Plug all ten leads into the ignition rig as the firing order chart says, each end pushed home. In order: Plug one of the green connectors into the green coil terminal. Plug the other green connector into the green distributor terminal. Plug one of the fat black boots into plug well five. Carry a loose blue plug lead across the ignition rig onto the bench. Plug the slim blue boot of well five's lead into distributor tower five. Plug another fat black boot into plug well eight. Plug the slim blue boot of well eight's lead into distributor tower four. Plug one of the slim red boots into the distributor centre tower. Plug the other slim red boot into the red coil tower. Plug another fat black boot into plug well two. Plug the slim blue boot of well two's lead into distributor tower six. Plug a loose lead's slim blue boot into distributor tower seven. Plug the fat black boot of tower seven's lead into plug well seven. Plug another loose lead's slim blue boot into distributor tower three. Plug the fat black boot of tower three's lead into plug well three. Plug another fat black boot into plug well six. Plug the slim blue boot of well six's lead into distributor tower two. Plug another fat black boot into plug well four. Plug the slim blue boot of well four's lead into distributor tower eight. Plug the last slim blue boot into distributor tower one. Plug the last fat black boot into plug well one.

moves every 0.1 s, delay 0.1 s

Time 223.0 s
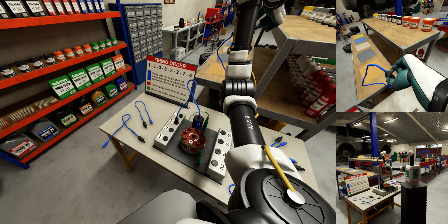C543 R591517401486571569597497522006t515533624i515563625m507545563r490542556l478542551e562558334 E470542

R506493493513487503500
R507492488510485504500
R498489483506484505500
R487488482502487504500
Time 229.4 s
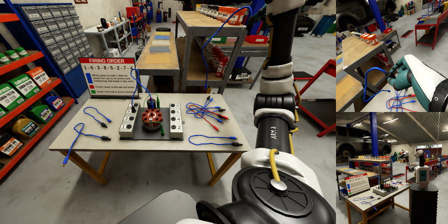C543 R586512395461559571588500548004t511535623i516564625m507545563r490543556l478542551e586561321 E470542

Rt509536481
hold
hold
Rt513536481
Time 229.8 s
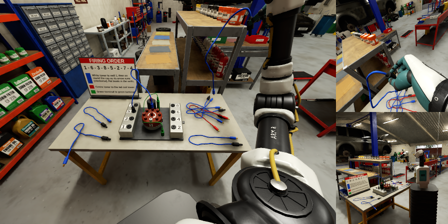C543 R586512395461559571588500548003t509536623i516564625m507545563r490543556l478542551e586561321 E470542

hold
hold
hold
hold
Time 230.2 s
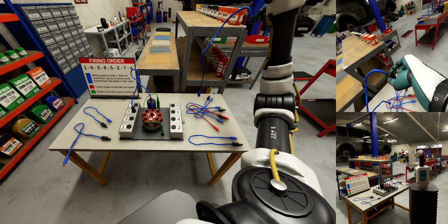C543 R586512395461559571588500548004t513535623i516564625m507545563r490543556l478542551e586561321 E470542

hold
hold
hold
hold
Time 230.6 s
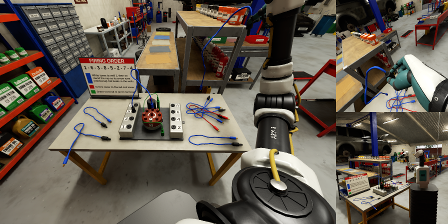C543 R586512395461559571588500548004t516535623i516563625m507545563r490543556l478542551e586561321 E470542

hold
hold
hold
hold
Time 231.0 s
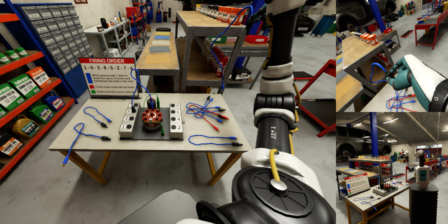C543 R586512395461559571588500548004t518535623i515563625m507545563r490543556l478542551e586561321 E470542

hold
hold
hold
Rt502537480
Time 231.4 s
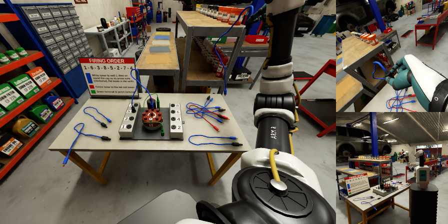C543 R586512395461559571588500548004t519535623i515563625m507545563r490543556l478542551e586561321 E470542

R495499499501501499500
R489503500502503498500
R481505502502506496500
R472505503502508495500
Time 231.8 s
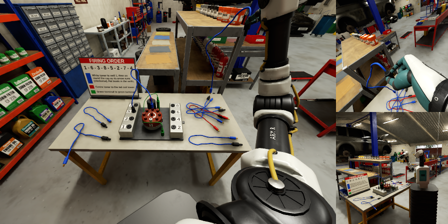C543 R583514395466558574590497544004t519535623i515563625m507545563r490543556l478542551e583563323 E470542

R461505500501510496500t501537481
R454509494501512497500
R452516488502513497500
R455523483505513498500
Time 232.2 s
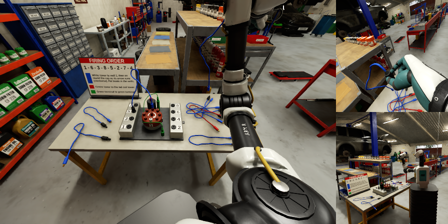C543 R567519394480558579595492530004t517535624i515563625m507545563r490543556l478542551e556571333 E470542

R461528480506513499500
R465531476506511501500
R467533472506510502500
R471533468505509504500
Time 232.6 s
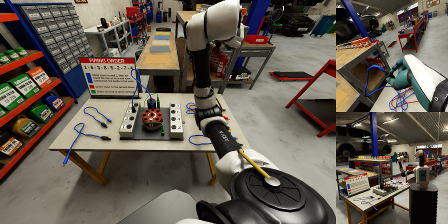C543 R553531386493551586599490514004t515535624i515563625m507545563r490543556l478542551e538588330 E470542

R476533466504508505500
R481533464502507506500
R484531467501506506500
R488523475501505505500
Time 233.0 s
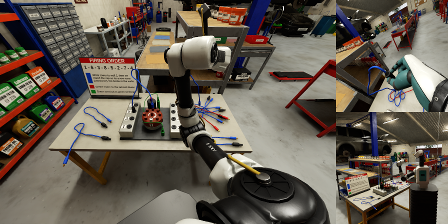C543 R545545373498547588600497503004t514535624i515563625m507545563r490543556l478542551e525601321 E470542

R491514484500503503500
R495505492
hold
Rt507537481
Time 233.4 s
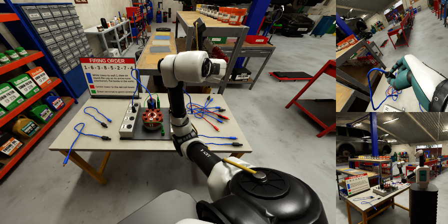C543 R543549369500547588600500501004t513535623i516563625m507545563r490543556l478542551e521605318 E470542

hold
hold
hold
R499499498t508537480
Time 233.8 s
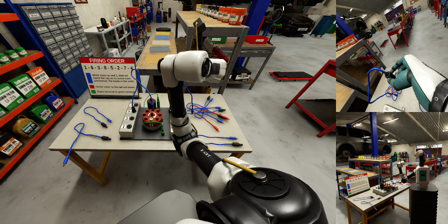C543 R543549369500547588600500501004t513535623i516563625m507545563r490543556l478542551e520605318 E470542

hold
hold
hold
hold
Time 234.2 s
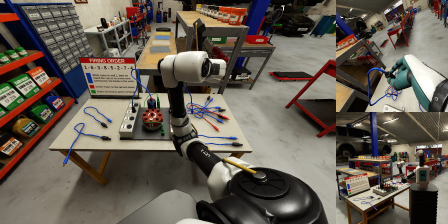C543 R543549369499547588600500501004t513535623i516563625m507545563r490543556l478542551e521605318 E470542

hold
hold
Rt509537480
R500495495501501500500
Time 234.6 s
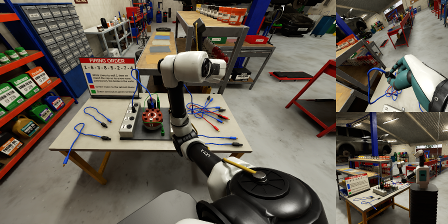C543 R543549369499547588600500501004t514535623i516563625m507545563r490543556l478542551e521605318 E470542

R501489489503502500500
R502483481506504499500
R503479472509506499500
R505477466511508499500
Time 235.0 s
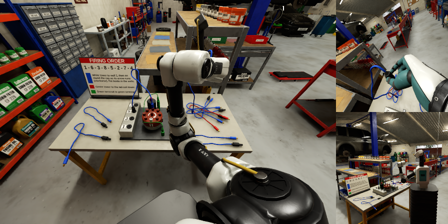C543 R544544363504541591600499496004t517534624i515563624m507545563r490543556l478542551e515603317 E470542

R506475464511509500500
R506478468509508500500
R505484475507506500500
R504490483504504500500t503537480
